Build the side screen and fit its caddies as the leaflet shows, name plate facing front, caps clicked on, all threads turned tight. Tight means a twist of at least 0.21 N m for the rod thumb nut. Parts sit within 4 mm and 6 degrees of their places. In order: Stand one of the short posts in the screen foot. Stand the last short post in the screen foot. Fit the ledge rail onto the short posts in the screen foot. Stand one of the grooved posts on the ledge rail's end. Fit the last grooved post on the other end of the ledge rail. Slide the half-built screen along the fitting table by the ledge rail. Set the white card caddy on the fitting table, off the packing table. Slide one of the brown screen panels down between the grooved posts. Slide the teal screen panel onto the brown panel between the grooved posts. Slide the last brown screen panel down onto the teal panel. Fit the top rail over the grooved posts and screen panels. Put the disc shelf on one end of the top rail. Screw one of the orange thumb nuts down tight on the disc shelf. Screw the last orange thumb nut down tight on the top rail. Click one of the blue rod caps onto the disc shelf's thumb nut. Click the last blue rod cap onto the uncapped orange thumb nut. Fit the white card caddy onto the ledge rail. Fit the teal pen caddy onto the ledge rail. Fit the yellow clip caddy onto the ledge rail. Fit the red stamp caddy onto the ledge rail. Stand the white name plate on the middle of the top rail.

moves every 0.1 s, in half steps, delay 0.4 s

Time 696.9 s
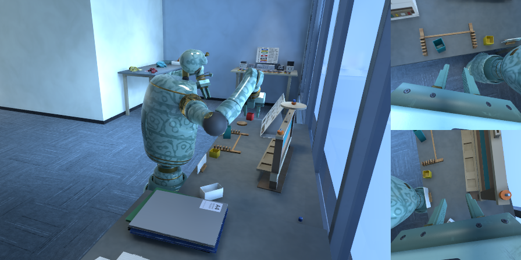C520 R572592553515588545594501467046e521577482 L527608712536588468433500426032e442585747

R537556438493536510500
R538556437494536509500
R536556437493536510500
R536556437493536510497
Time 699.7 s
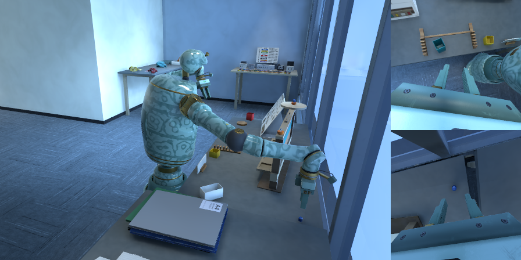C520 R616662478500600500468500405043e546599494 L527608712536588468433500426032e442585747

R501522502
R502540503
R501552502502502499500
R501556502
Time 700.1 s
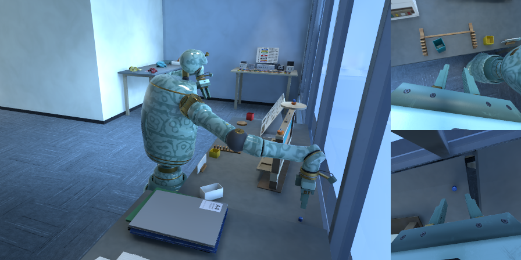C520 R616662478500600500468500405043e546599495 L527608712536588468433500426032e442585747

R500550500
R501544502
R500538500
R500528500
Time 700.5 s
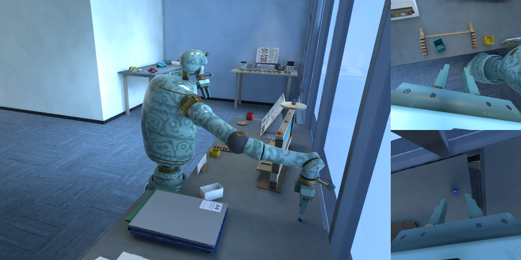C520 R617671478500600501467501406043e548603496 L527608712536588468433500426032e442585747

R500516500
hold
hold
hold
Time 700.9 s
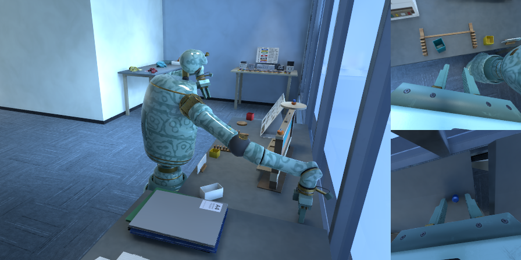C520 R617681478500600501467501406043e550608500 L527608712536588468433500426032e442585747

R499500498
R499500498500498500460
R500500500500498500460
R500498500499500498468
hold
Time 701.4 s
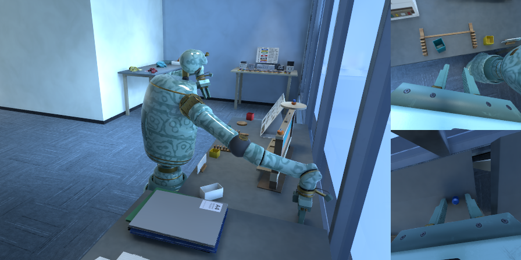C520 R617682478501600501467501406043e551608501 L527608712536588468433500426032e442585747

hold
hold
hold
hold
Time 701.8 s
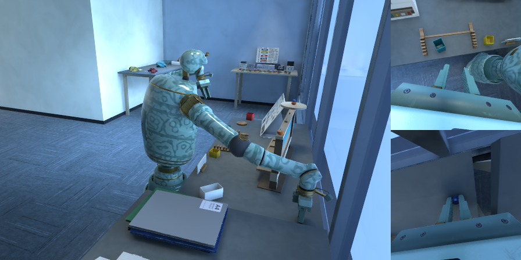C520 R617682478501600500467501405015e550608500 L527608712536588468433500426032e442585747

hold
R500500500
R501500502
hold
R501498502
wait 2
R499492498e500490497
